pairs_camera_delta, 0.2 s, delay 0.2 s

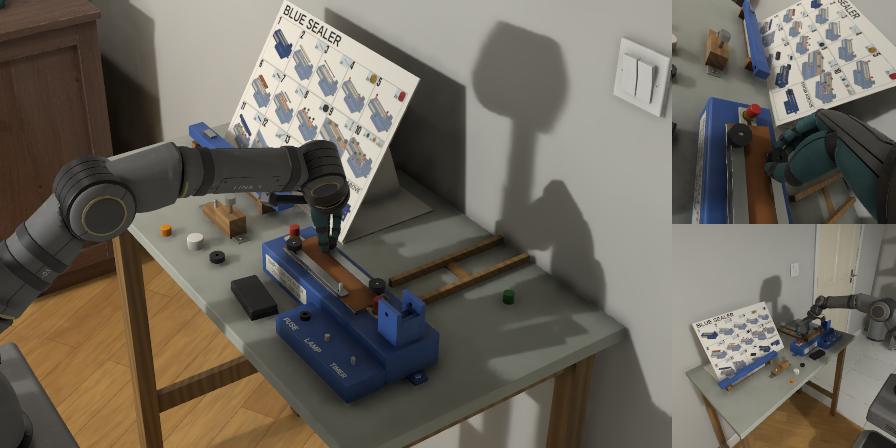R -14 25 1698, 0 84 54, 20 -53 83, 17, tips 13 23 104, 18 52 105, 4 53 105. Base. Camera 1018, 0 -84 -54

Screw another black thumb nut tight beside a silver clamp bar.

position x=+2 y=-1 z=-1 rotation rx=+0.0 ry=+0.0 rz=+0.1 grip=-5 thumb thumb_x=+0 thumb_y=+1 thumb_z=+0 index index_x=+0 index_y=-1 index_z=-1 middle middle_x=+0 middle_y=-1 middle_z=-1 | base forward=+0 left=+0 turn_left=+0.0
